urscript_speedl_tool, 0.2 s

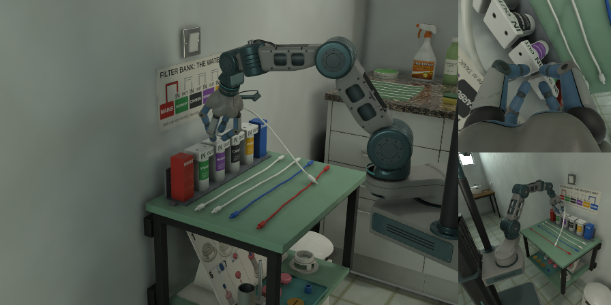R -32 537 1660, -20 91 37, -43 25 -86, 32, tips 0 -26 158, 25 0 158, 0 25 158, -25 0 158. Camera 719, 0 34 94, 100 -1 0

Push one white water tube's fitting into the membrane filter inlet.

speedl(in_tool([0.138, 0.022, -0.106, -0.11, 0.24, -0.33]), a=5)
rq_move(205)
set_thumb([0.000, 0.000, 0.000])
set_index([0.000, 0.000, 0.000])
set_middle([0.000, 0.000, 0.000])
set_ring([0.000, 0.000, 0.000])
